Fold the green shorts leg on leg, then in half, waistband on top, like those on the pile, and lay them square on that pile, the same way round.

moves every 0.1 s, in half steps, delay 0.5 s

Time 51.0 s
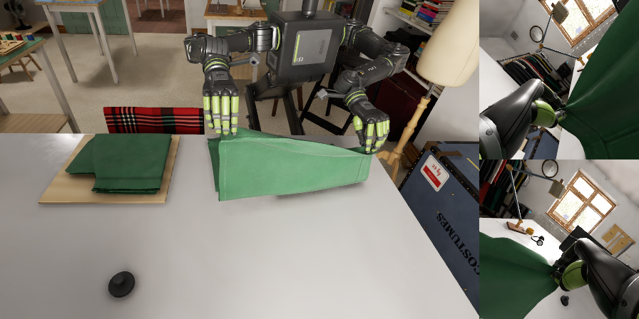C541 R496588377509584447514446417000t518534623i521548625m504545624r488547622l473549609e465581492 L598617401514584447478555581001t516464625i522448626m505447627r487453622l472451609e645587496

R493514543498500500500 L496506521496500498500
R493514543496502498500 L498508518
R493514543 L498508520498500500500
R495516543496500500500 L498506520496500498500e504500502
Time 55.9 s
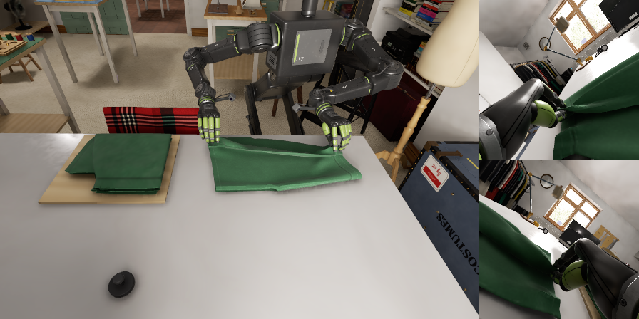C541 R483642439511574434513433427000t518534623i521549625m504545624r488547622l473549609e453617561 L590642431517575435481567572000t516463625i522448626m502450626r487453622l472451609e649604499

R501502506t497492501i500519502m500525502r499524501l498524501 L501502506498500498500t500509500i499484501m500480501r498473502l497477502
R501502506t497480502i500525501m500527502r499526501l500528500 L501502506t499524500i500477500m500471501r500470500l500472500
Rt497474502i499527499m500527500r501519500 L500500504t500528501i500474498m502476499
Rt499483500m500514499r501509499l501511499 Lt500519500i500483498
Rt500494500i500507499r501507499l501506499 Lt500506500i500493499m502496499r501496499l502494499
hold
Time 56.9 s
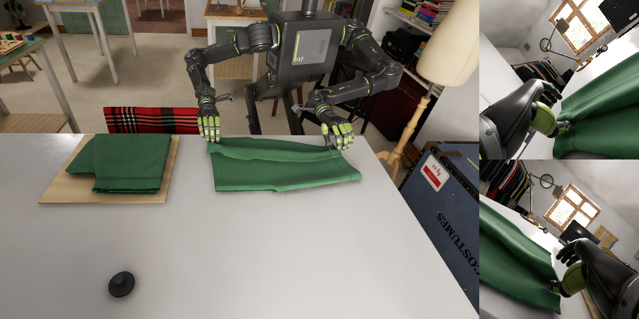C541 R482643441511574434513433427051t515513624i521580625m504579625r487576622l472580610e454619562 L589642432517574435482568571052t515487624i521420625m504420625r487421622l472420610e649604499

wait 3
R502490502502500500500t500488500i500512500m500512500r500512500l500510499 L502492502504500502500t500512500i500488500m500488500r500488500l500489499
R502482504506500499500t500477500i500523500m500523501r500519500l500519495 L502484502506500501500t500521500i500477500m500477500r500479500l499480494
R504470504512500501500t500476499m500524500r500522500l500519494e481458490 L500474502512500503500t500523499i500478500m500476500r500476500l500482493
R506460503517500504500t500484498i500512499m500516500l500512494 L498464502517498504500t500516498m500484500l500489495e504472496
R512458499521500504500i500505498r500508499 L496462502521498506500i500495499e499468494
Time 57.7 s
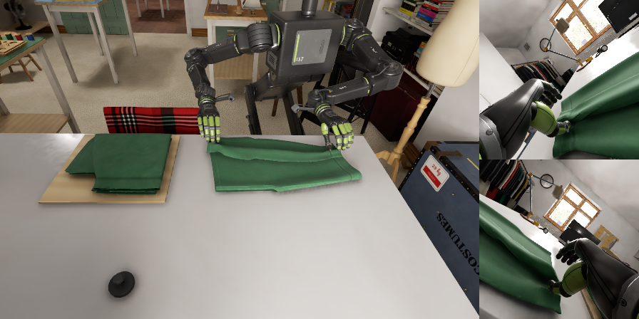C541 R482643441511574434513433427050t515514624i521579625m504579625r488580622l472582609e454619562 L589642432517574435482568571050t515486625i521421625m504421625r488420621l473418609e649604499

R516462496525500503500r500505499 L494464501525500505500t500503499r500498500
R517474494525500503500 L490476501527500507500
R519484492525500505500 L488484501525500507500
R519492488525498505500 L484492500525502505500
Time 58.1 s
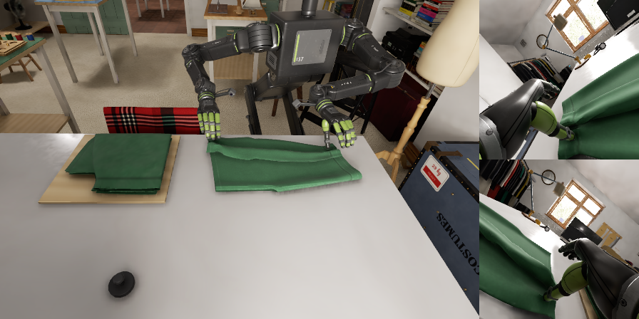C541 R483638441510579440513439422096t515490624i521603625m504604626r488602622l472601604e450610560 L589638433516579441480561577096t515509624i521397625m504396625r488395622l473400605e650601498

R521496488525498505500 L483496496525502505500
R526498485525498505500 L479498494525500505500
R532498482525498505500 L475498493525500505500
R534500480525498505500 L471496491525502505500
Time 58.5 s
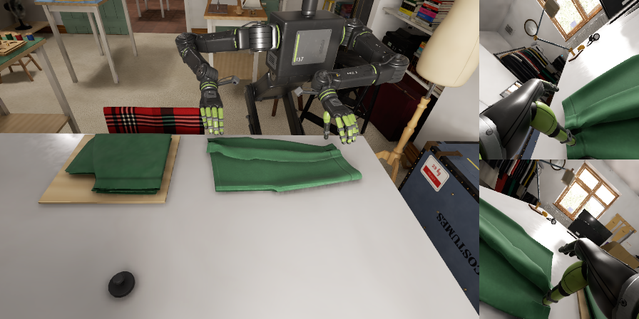C541 R486633441508589456515455412096t515488623i521601626m504606626r488607621l473601604e446597552 L586633434511590457477544587096t515512623i521395624m504394626r488393622l472396602e649596498

R534500478525498505500 L469498491525502507500e463486494
R534498478525498505500 L471498489523500506500e457472493
R536498480525498505500 L471496489523500506500e453468493
R534500480525498505500 L473498491525500505500e453480497
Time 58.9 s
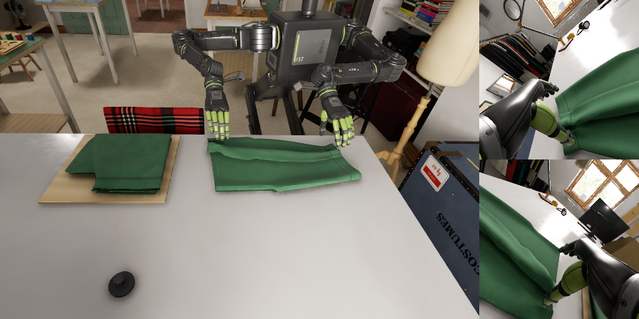C541 R491633438505596473518473405096t515488623i521601626m504606626r488607621l473601604e445592539 L581633433507597475476526594096t515512623i521394624m504394626r488393622l472396602e644595496

R528502481525498505500 L475498491525500505500e452482499
R524502483525498505500 L481500490523502506500e456478499
R521506488525498505500 L485500492523502506500
R515516488519500504500 L493510491517500506500
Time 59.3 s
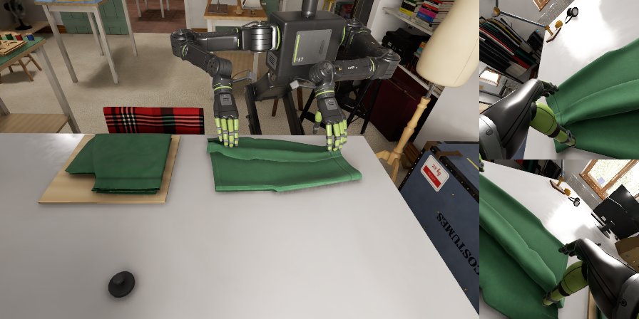C541 R498634434502600493520492402096t515488623i521601626m504606626r488607621l473601604e448588523 L574633431502600494477507597096t515512623i521394624m504394626r488393622l472396602e635590495

R509528489510500503500 L497524490510500503500
R503538492504500502500 L501536492504500502500
R501538494 L502542496
R502530498 L506532499
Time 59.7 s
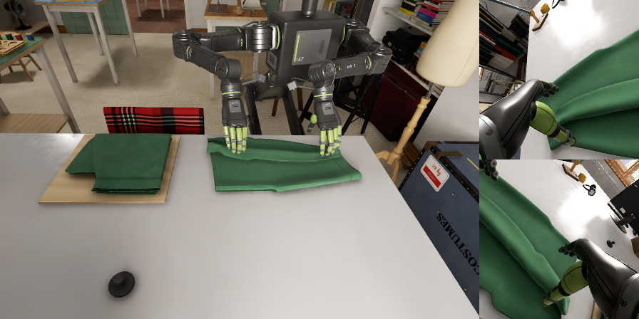C541 R504635430498599512522512403096t515488623i521601626m504606626r488607621l473601604e453584509 L569634429498599512478487597096t515512623i521394624m504394626r488393622l472396602e626587495

R502516502 L504518502500500500500
R502506502 L504506502
hold
hold
